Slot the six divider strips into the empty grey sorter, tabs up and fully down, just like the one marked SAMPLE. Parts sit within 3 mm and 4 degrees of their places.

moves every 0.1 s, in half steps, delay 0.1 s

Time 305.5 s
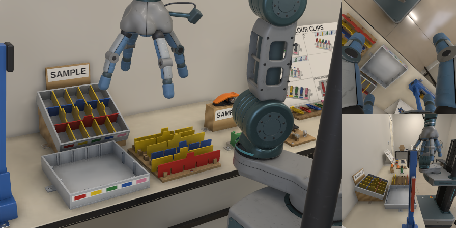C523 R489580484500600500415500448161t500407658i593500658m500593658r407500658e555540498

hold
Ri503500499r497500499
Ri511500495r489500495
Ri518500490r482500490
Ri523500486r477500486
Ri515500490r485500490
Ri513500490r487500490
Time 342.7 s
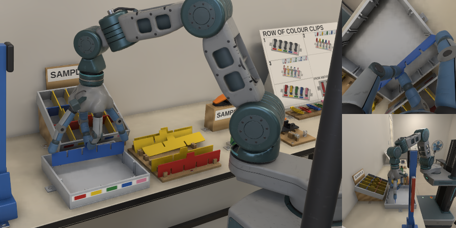C523 R453639522496600497447500585000t500493657i598500656m500509657r402500656e520549504

R498510499503502495500
R496512498505500494500
hold
R498502499501500498500
hold
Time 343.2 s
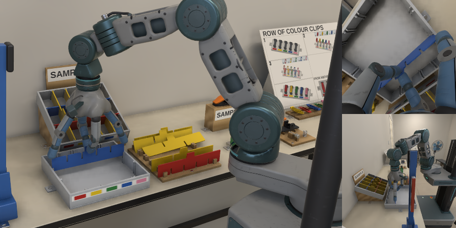C523 R452641522500600500448500585000t500493657i598500656m500509657r402500656e517550503

hold
R500510500
R500522500501500498500
R500526500
R501522498
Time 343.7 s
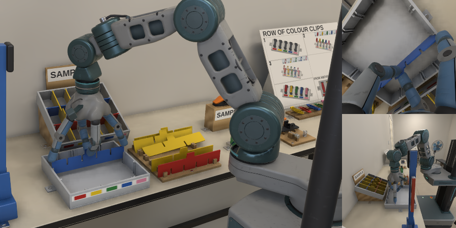C523 R452644522501600500448501585000t500493657i598500656m500509657r402500656e516551503

R502518501
R500514500
R500508500
hold
hold
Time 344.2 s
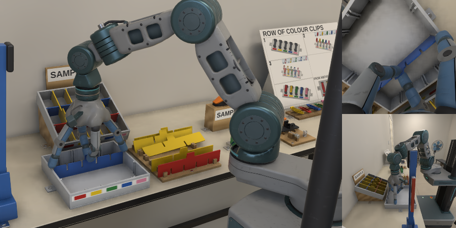C523 R452647522500600500448500585000t500493657i598500656m500509657r402500656e515552503

Rt500508495m500487492
Rt500503499i499500500m500495498
Rt500499500i501500500m500501500
Rt500497500i501500500m500503500
Rt500496500i500500501m500504500
Ri499500500
Rt500498500i501500499m500501500
hold
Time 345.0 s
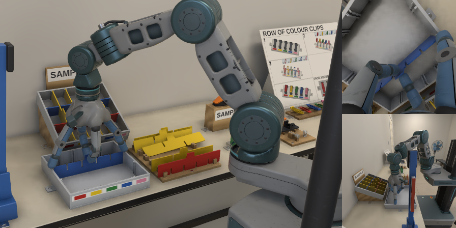C523 R452647522500600500448500585006t500488657i598500656m500513657r402500656e515552503

R500496500i499500500
R500474500
R502452501t500499500i502500499r497500498
R514450504i513500493m500501500r486500492
R530460507t500499500i518500489r483500490
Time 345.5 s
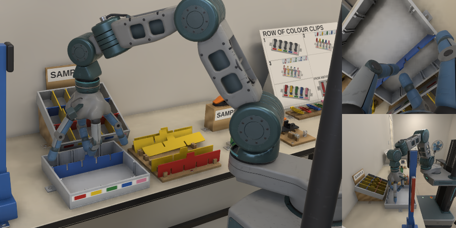C523 R453641522500600500448500585007t500487657i599500655m500513657r401500655e517551503

R551472513t500499500i517500489r483500489
R569480516i514500490r487500490
R584490519i510500492r490500492
R592496520r493500494
R593498523i504500497
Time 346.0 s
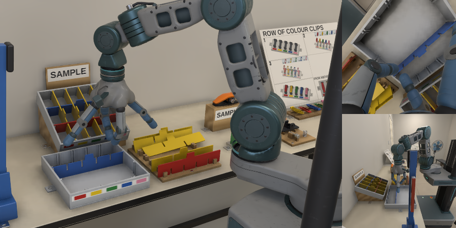C523 R469636526500600500448500585009t500486657i621500641m500514657r379500641e530544503

R595500524
R596500522r499500499
R596500522
R595498524
R593500523
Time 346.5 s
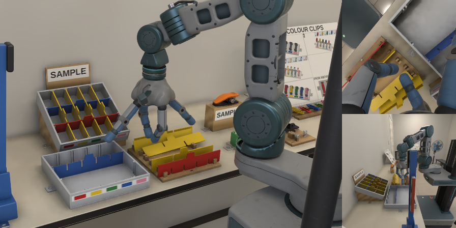C523 R495635532500600500448500585009t500486657i624500639m500514657r376500638e551540502

R582506518
R568514516
R548518511
R532518508
R515512505
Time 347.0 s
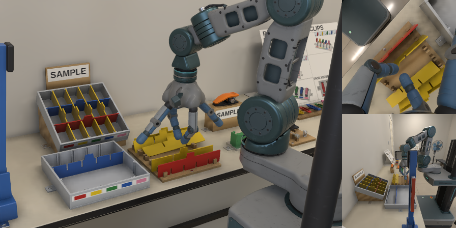C523 R513638536500600500448500585009t500486657i624500639m500514657r376500638e565540500

R505504503
hold
hold
R501516498
R501532498
R501534498
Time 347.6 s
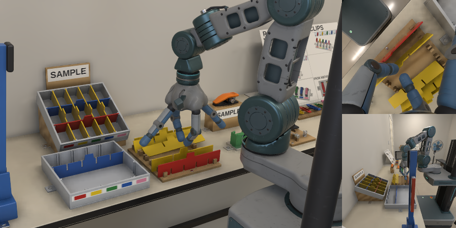C523 R514640536501600500448500585009t500486657i624500639m500514657r376500638e565540500

R500524500
R500512500
R500504500
hold
hold
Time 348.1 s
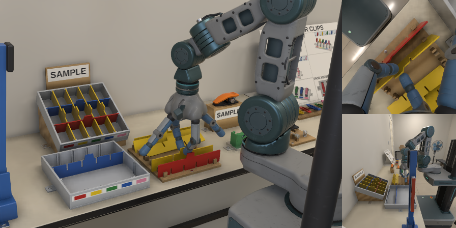C523 R514646536501600500448501585009t500486657i624500639m500514657r376500638e562540502

R500500500t500504500m500495500
hold
Rt500504500m500495500
Rt500504500m500495500
Rt500501500m500498499
Rt500504497i499500501m500492495r502500502
